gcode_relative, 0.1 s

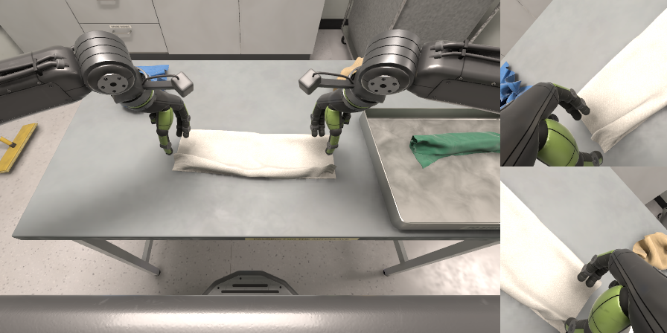R 423 -162 905, -29 -1 -96, 95 12 -29, 52, tips 15 13 124, 24 80 125, 6 80 125, -10 40 66, -21 39 59. L 427 165 899, -30 1 -95, -93 21 29, 52, tips 15 -13 125, 24 -80 126, 6 -80 125, -10 -40 66, -22 -39 59. Base. Head 0 58. Camera 91 0 1326, 53 0 -85, 0 -100 0

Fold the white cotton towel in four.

T1 G91 G1 X6.1 Y10.6 Z1.2 A0.6 B-1.3 C3.2 S52.1
T2 G91 G1 X-1.5 Y-0.4 Z-0.2 A-0.7 B-1.3 C-3.0 S52.3
